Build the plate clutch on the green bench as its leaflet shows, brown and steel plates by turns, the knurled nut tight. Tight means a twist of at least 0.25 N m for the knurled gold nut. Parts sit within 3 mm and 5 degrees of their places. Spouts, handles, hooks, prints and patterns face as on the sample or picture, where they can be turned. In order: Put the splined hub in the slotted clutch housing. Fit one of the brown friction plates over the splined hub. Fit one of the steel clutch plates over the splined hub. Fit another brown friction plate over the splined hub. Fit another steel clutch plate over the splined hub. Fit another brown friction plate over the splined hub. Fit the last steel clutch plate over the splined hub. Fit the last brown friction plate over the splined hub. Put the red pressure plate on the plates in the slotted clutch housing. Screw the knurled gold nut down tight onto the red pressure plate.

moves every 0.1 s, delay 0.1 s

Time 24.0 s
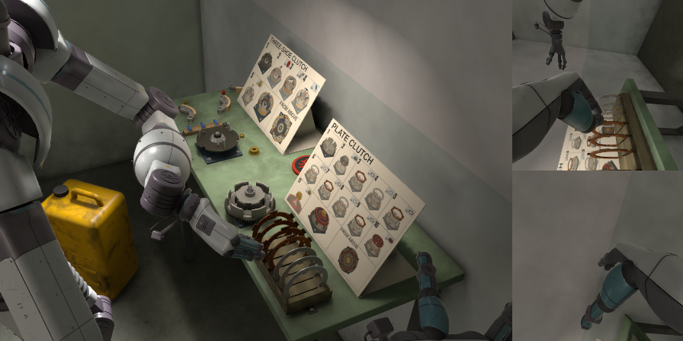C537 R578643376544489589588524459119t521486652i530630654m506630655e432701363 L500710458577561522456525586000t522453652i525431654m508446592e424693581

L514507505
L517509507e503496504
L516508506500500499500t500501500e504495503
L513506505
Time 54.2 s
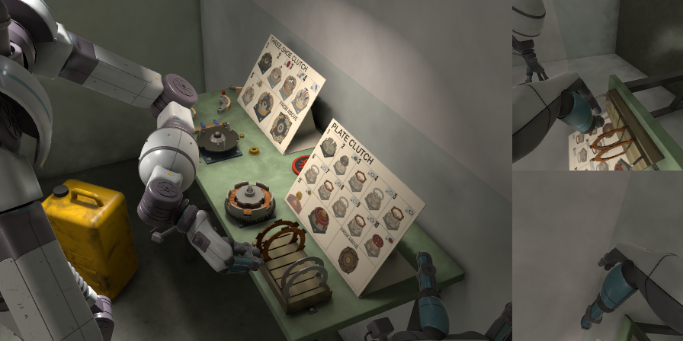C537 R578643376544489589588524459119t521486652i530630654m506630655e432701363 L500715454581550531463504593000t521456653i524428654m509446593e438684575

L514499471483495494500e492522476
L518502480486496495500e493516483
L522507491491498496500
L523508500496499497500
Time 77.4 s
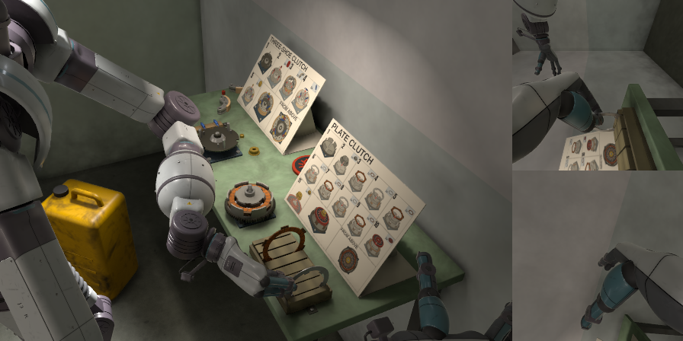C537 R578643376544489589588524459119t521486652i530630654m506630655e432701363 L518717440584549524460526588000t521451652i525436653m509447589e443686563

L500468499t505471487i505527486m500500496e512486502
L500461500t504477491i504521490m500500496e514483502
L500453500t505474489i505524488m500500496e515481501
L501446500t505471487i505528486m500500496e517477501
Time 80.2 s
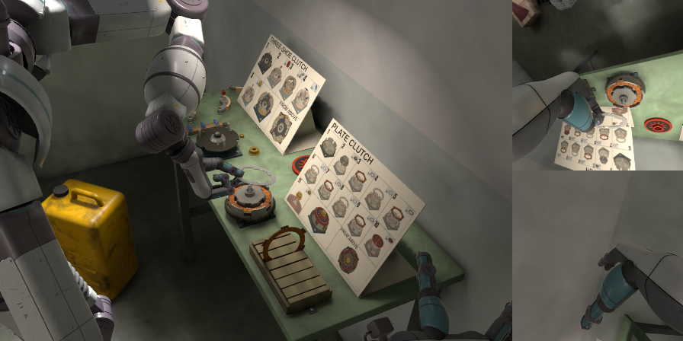C537 R577643376544489589588524459119t521486652i530630654m506630655e432701363 L486699513583530547506411545000t521451652i525436653m509444579e450623602

L492531519510502503500
L496531510t507471487i505526487
L498524503502500501500t507470486i505527486
L499514500t508469486i506528485
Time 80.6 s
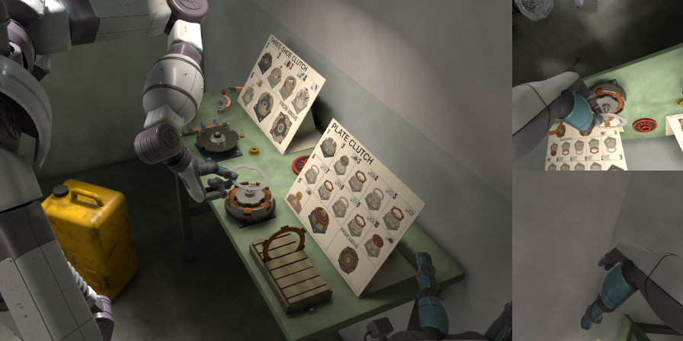C537 R578643376544489589588524459119t521486652i530630654m506630655e432701363 L483710520584527548511407534000t521451652i526436653m509444578e450629602

Lt507472488i505526487
Lt506478491i503520490m500500499
Lt506484494i503513494m500500498
Lt505487496i501511496m500500499
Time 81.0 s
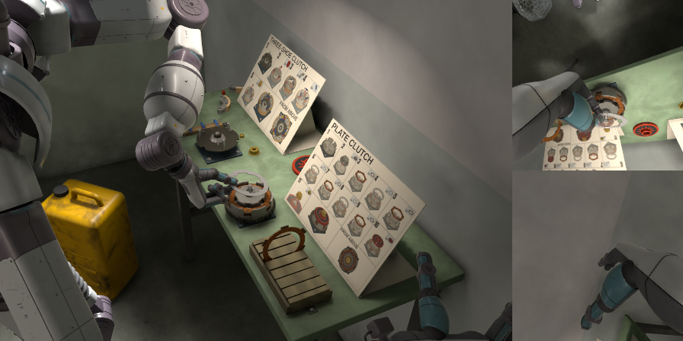C537 R577643376544489589588524459119t521486652i530630654m506630655e432701363 L483713520584527548511406534000t521451652i527436653m509444578e450630601

Li499512495
Lm500500501
Li502511495
L500501500500500499500
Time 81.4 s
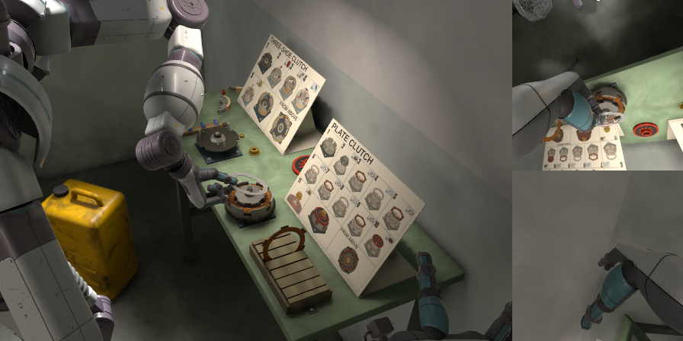C537 R578643376544489589588524459119t521486652i530630654m506630655e432701363 L483713520584527548511407534000t522452653i525436654m509444578e450630602

L501506500498501497500
L501511501497503495500
L500513501496503494500t504484494i502513495
L500512501497503495500t505481492i503516493
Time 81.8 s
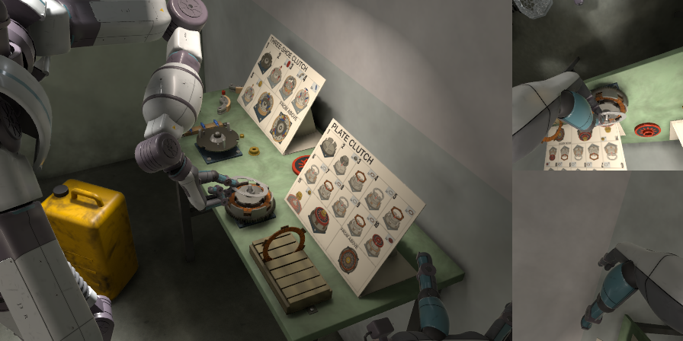C537 R578643376544489589588524459119t521486652i530630654m506630655e432701363 L484716520586524545507407536000t522452653i525435653m509444578e447633603

L499512500498502497500t506478491i504520491
L500511500t505484494i503514494e499504500
L500511500t504487496i502511496
L500509499
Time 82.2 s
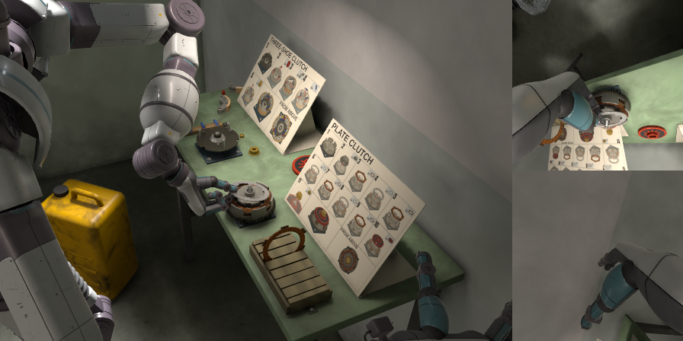C537 R577643376544489589588524459119t521486652i530630654m506630655e432701363 L484721520588522543505408539000t522451652i526435653m509444578e446635604

L499506499
Lt505484494i502512495
Lt505480492i502515493
Lt505476490i503518491
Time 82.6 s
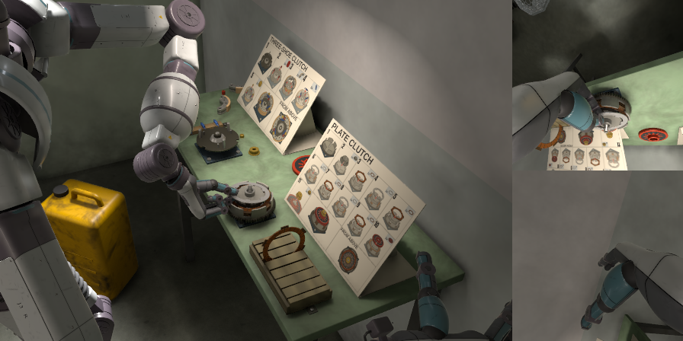C537 R577643376544489589588524459119t521486652i530630654m506630655e432701363 L484722520588522543505408539000t522452653i526436653m509444578e446636603

Lt504481493i503515493
L499500498t502494498i501505498
L498500498t500501500i499500500
L494500497t500501500i499499500
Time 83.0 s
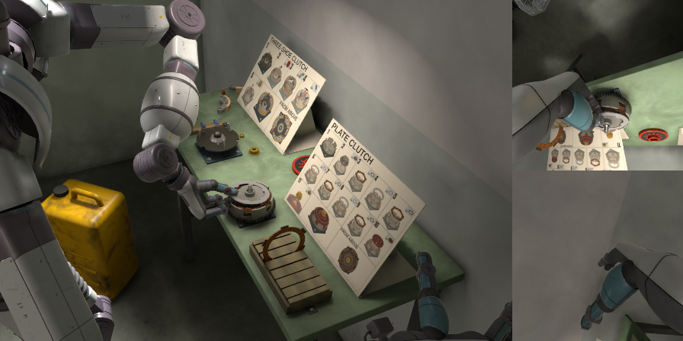C537 R577643376544489589588524459119t521486652i530630654m506630655e432701363 L483723520588523543505408538000t522453653i526436653m509444578e446637603

L491500495i500499500
L488498494t501501500i500499500
L487496493i500499500
L487492490497499499500t501501500
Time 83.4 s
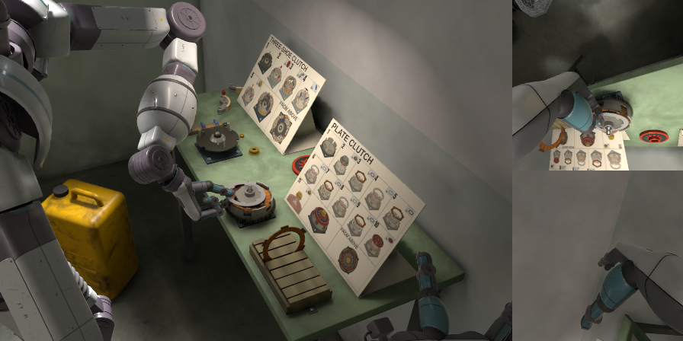C537 R578643376544489589588524459119t521486652i530630654m506630655e432701363 L479722518588523543505408539000t522455653i525434654m509444578e447639602

L489490485493497499500
L497490481488495498500e499507498
L505493478484494497500e497508500
L510494477482494497500i500498500m500501504e495510502
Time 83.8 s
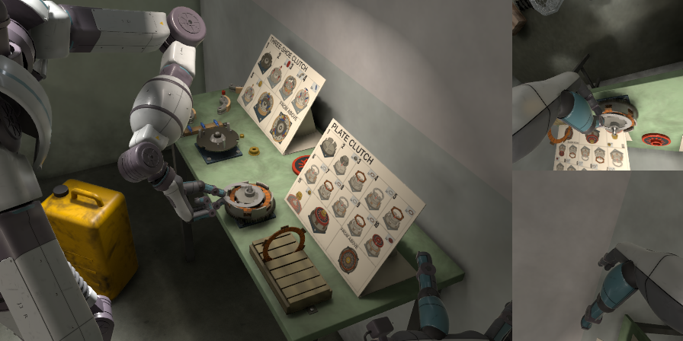C537 R577643376544489589588524459119t521486652i530630654m506630655e432701363 L476718511586526544501413550000t522455653i525433654m509444578e446642601

L510495478482494497500t499501500i499496501m500502509
L510495478482494497500i499496501m500501510
L510494478482494497500i499497501m500500509
L510495478482494497500m500500506
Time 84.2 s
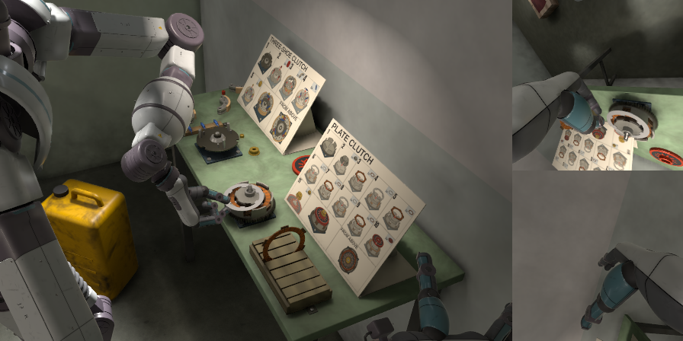C537 R578643376544489589588524459119t521486652i530630654m506630655e432701363 L480717501583535544492429570000t521456653i525429655m509446588e444648601

L510495478481494497500i500499500
L510495477481494496500i500499500e493515499
L510494478482494496500
L510494477482494497500m500500501
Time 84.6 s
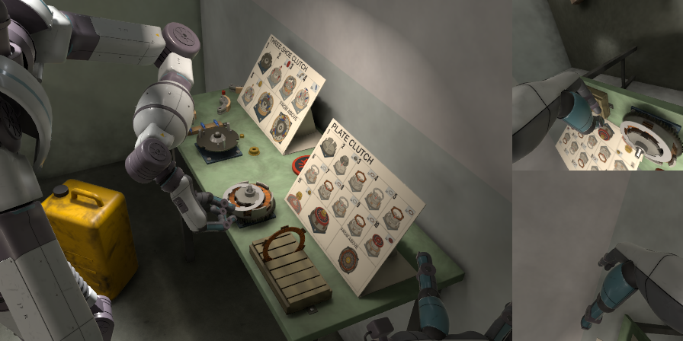C537 R577643376544489589588524459119t521486652i530630654m506630655e432701363 L484715492580543542482451585000t521456653i524428655m509446592e441655600

L510495478482494497500
L510495478482494496500
L510495478481494496500
L509495478481494497500e491521494
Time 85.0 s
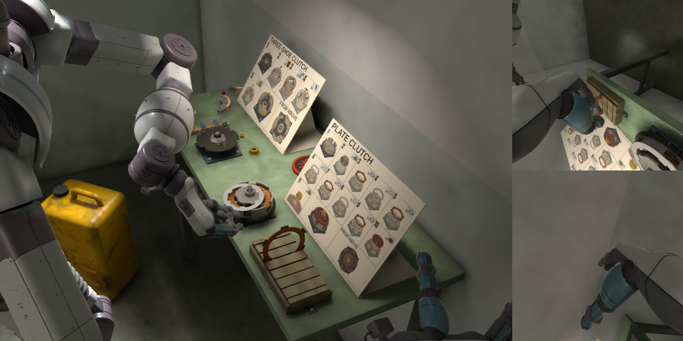C537 R578643376544489589588524459119t521486652i530630654m506630655e432701363 L488712482578551538471475593000t521456653i524428655m509446593e437664598

L509495479482494497500e492520493
L510495479482494496500e491522491
L510496478482494496500e490525490
L509496478482494496500e490525488
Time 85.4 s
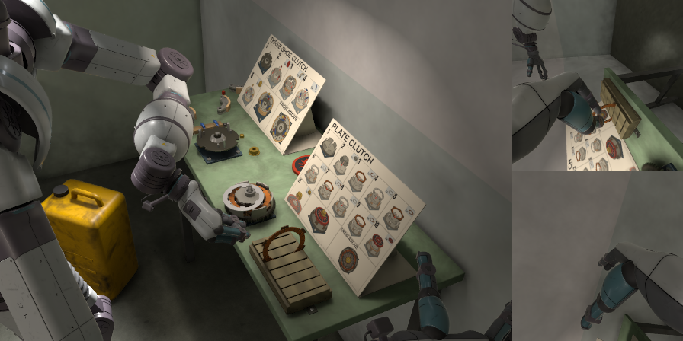C537 R578643376544489589588524459119t521486652i530630654m506630655e432701363 L492710473576557531462502592000t521456653i524428655m509446593e434673594

L510496480483495496500
L514500487487496497500
L518506495491497498500
L520510502495498499500
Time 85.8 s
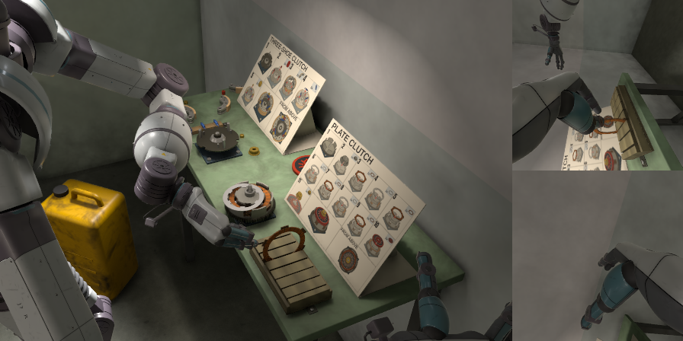C537 R577643376544489589588524459119t521486652i530630654m506630655e432701363 L497710466576560524455522587000t521456653i524428655m509446593e431681590

L518511506498500499500
L515508507
L511507506e501495505
L506504503
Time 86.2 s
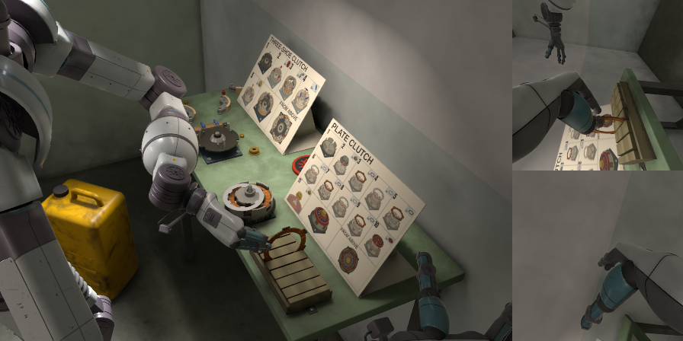C537 R578643376544489589588524459119t521486652i530630654m506630655e432701363 L504714468577560523455526586000t521456653i524428655m509446593e430680591

hold
hold
hold
hold
L492495497
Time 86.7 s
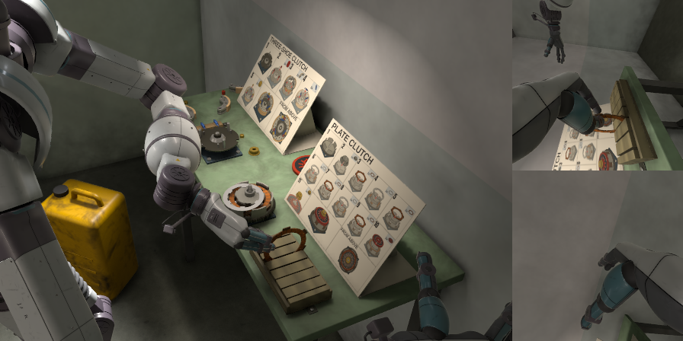C537 R577643376544489589588524459119t521486652i530630654m506630655e432701363 L505714468577560522455526586000t521456653i524428655m509446593e430680591

L484490493
L476487493503502501500
L473486497506504503500e507491502
L479491507510506505500e510479510
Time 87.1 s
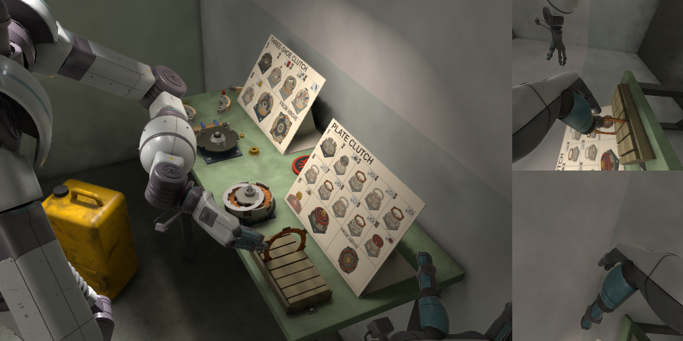C537 R578643376544489589588524459119t521486652i530630654m506630655e432701363 L498710466577560522457523587000t521456653i524428655m509446593e431679591

L487498517513508506500e511470517
L492501523515509507500e512465520
L492502523515509508500e512464518
L493502522516509508500e512463516
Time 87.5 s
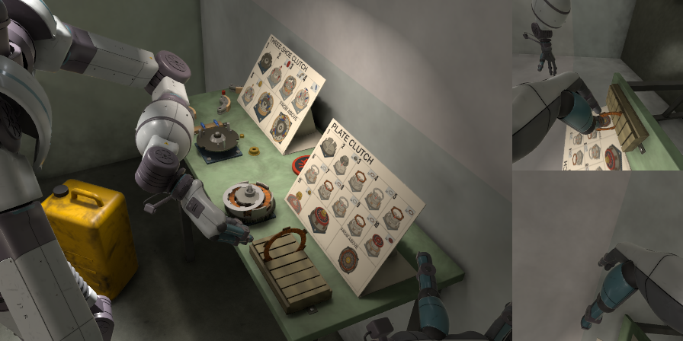C537 R578643376544489589588524459119t521486652i530630654m506630655e432701363 L492709473575562525466503594000t521456653i524428655m509446593e436666599

L493501522516510508500e511462514
L492502522516510508500e511462513
L492502522515509508500e511463511
L492501522515509508500
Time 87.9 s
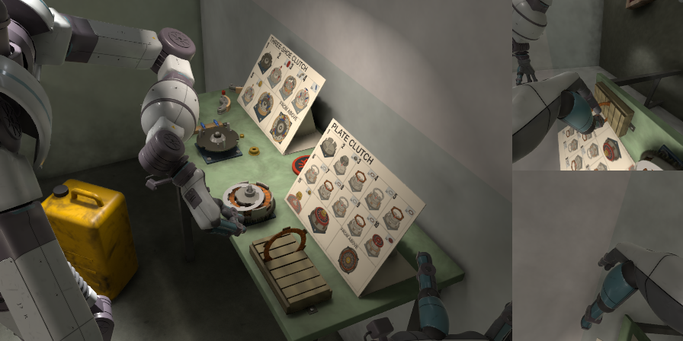C537 R577643376544489589588524459119t521486652i530630654m506630655e432701363 L488710482573562529481478596000t521456653i524428655m509446593e440651604

L492502522516509508500
L492502522516509508500
L493502522516509508500
L493502523515509508500
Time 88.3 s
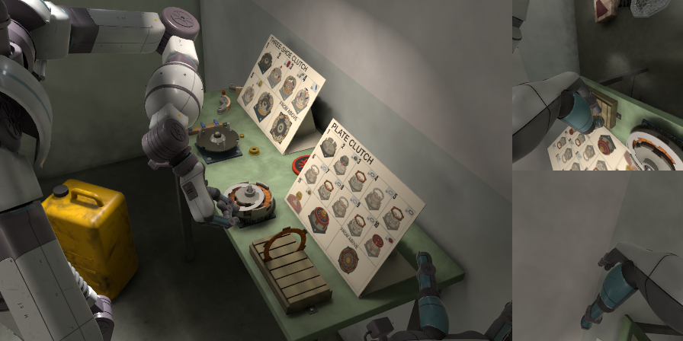C537 R578643376544489589588524459119t521486652i530630654m506630655e432701363 L485711491571563533497456590000t521456653i524428655m509446593e443638606

L492502523515509508500e509468500
L492501522516509507500e510469497
L492501522516509507500e510471495
L492502522516509508500
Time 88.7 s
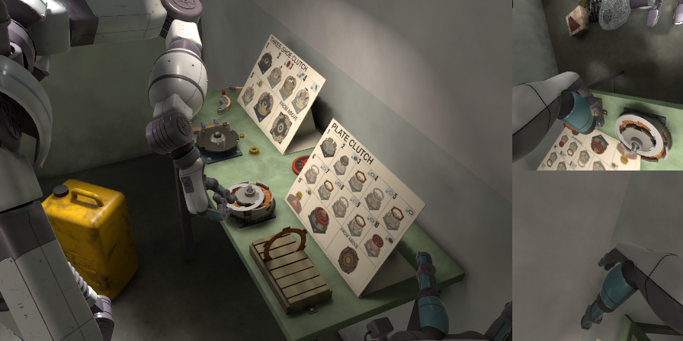C537 R578643376544489589588524459119t521486652i530630654m506630655e432701363 L481712501570561537514438577000t521456653i524428655m509446593e446626606

L492503522516509508500
L492502522516509508500
L492502522516509507500
L497504521514508507500
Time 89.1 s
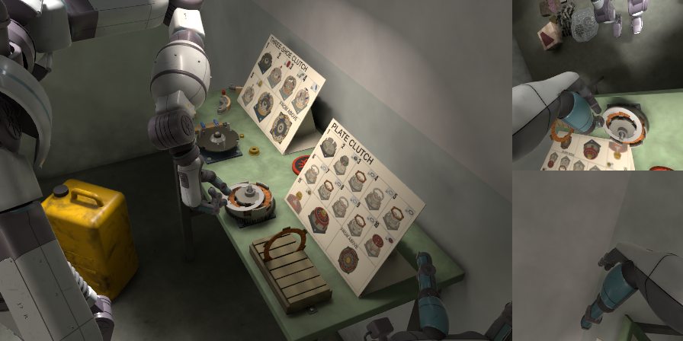C537 R578643376544489589588524459119t521486652i530630654m506630655e432701363 L478713510569560541530425559000t521456653i524428655m509446593e449617604

L502506520512506506500
L510508516508503504500
L514508510
L510505505
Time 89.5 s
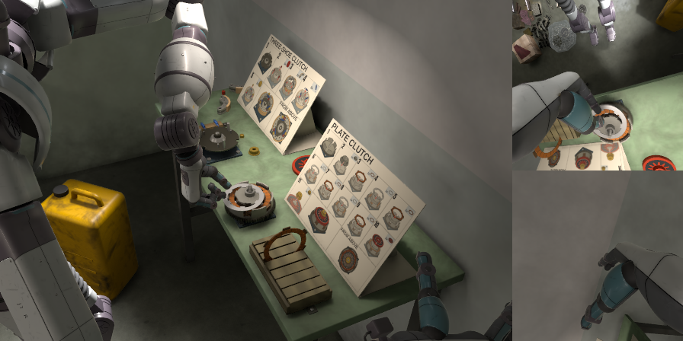C537 R577643376544489589588524459119t521486652i530630654m506630655e432701363 L479715517569558543540420545000t521456653i524428655m509446593e451614603

L504502502500500500500
hold
hold
hold
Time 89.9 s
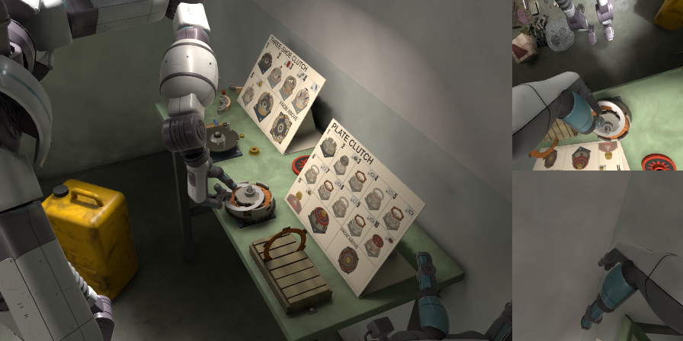C537 R577643376544489589588524459119t521486652i530630654m506630655e432701363 L481716518569558544540420545000t521456653i524428655m509446593e450614603

hold
L500504499
L499509497
L499509497
L500507499
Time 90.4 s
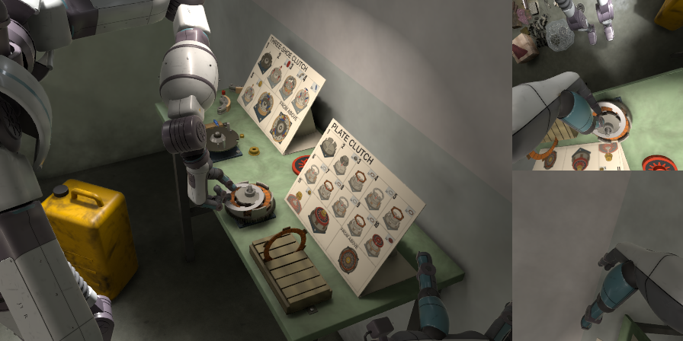C537 R577643376544489589588524459119t521486652i530630654m506630655e432701363 L481718517569558544540420545000t521456653i524428655m509446593e451616602

L500505500
L500505500
L501503501
L502502502i499496501
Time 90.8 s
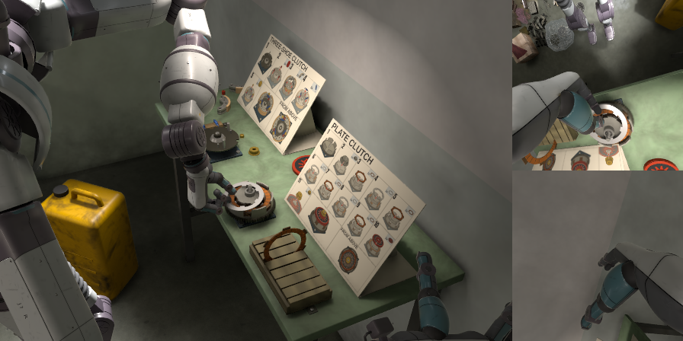C537 R577643376544489589588524459119t521486652i530630654m506630655e432701363 L481720517569558544539420545000t521456653i525431654m509446593e451617602

L503501503500501500500
L503501503i499494502
L503501503499501500500i499493502
L503502503499501500500i499492502
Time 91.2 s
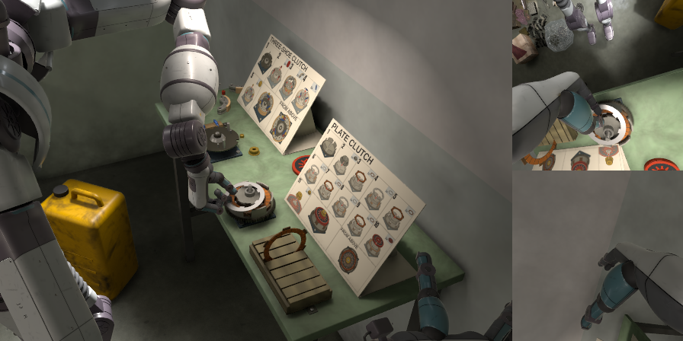C537 R577643376544489589588524459119t521486652i530630654m506630655e432701363 L482720518569558543540420544000t521456653i525431654m509446593e450617603

L503502504500502500500
L504502504i498491502e500496501
L504502504i498490503
L504503504500501500500i498490503
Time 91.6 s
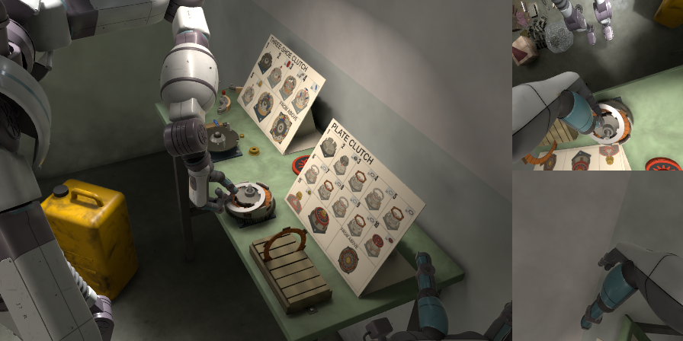C537 R577643376544489589588524459119t521486652i530630654m506630655e432701363 L482720519570558541541420544000t521456653i525431654m509446593e450615603

L504503504i498489503
L504503504500502500500i498488502
L504503504
L504504505i498487502
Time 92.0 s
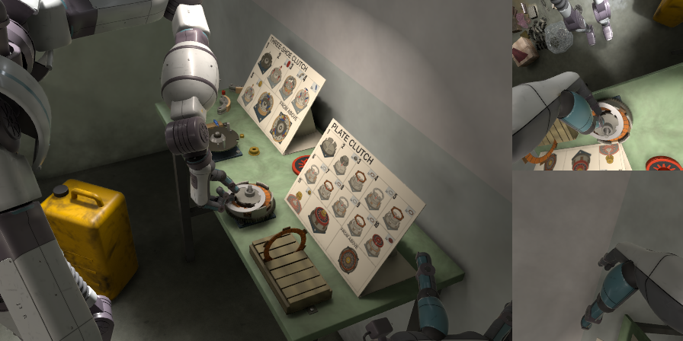C537 R577643376544489589588524459119t521486652i530630654m506630655e432701363 L483720519571559540542420543000t521456653i524431654m509446593e449615604

L504504505501501499500i498487503
L504503504i498487503
L504503504500502500500
L504504504
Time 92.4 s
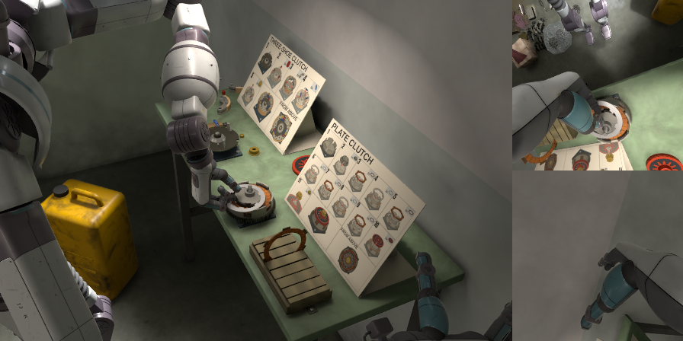C537 R577643376544489589588524459119t521486652i530630654m506630655e432701363 L484720520571558539542420542000t521456653i524428655m509446593e449614605

L504504504500501500500
L503504504i498488502
L503505504
L502506503i498487502
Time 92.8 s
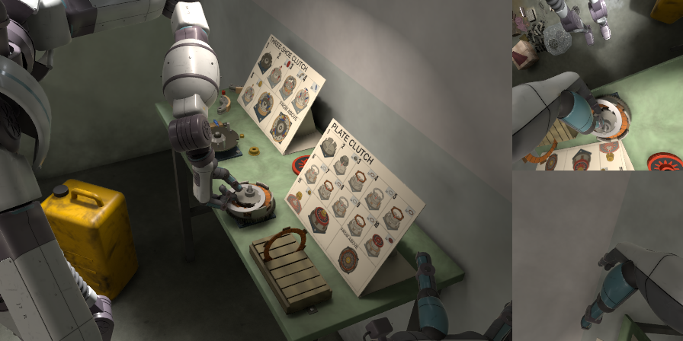C537 R577643376544489589588524459119t521486652i530630654m506630655e432701363 L485720521572559537543420542000t521456653i524428655m509446593e448614606

L501506502
L500506501
L500500501
L499494501i498485503
